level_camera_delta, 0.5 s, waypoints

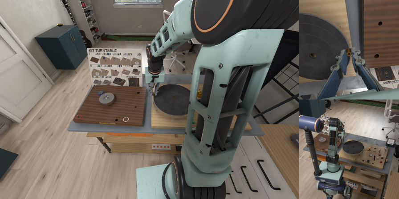R 24 490 504, 0 99 17, -100 1 -8, 13. Base. Camera 640, 0 74 67, 100 0 0

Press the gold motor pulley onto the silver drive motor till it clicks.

R309506546500464501494
